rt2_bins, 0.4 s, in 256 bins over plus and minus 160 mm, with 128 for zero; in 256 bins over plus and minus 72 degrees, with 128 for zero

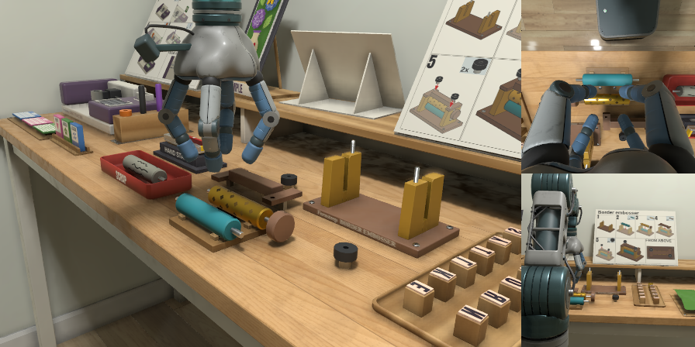R 458 -167 112, 0 0 -100, 75 66 0, 59, tips 0 -39 157, 38 0 157, 0 39 157, -39 0 157. Base. Camera 87 -639 280, 65 69 -32, 73 -69 1

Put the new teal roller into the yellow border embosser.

0 111 129 87 128 128 128 162 128 128 128 128 128 128 128 128 128 128 128 128 128 128 128
